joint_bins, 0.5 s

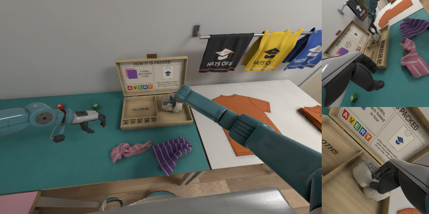R joints 51 17 -58 64 20 -56 47, 614 -143 850, 1 1 -100, 100 -1 1, 0, tips 14 40 122, 21 55 125, 4 55 124. L joints 88 64 -114 105 89 -26 -15, 451 259 922, 0 0 -100, -63 78 0, 36, tips 15 -22 124, 21 -72 125, 4 -72 125. Torso joints 380. Base. Head -7 50. Camera 121 -9 1432, 64 -7 -77, -11 -99 0

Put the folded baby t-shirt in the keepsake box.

109 138 127 153 108 129 146 1 128 128 128 128 128 128 128 128 128 128 128 128 128 128 128 128 95 128 128 128 128 128 128 128 128 128 128 128 128 128 128 128
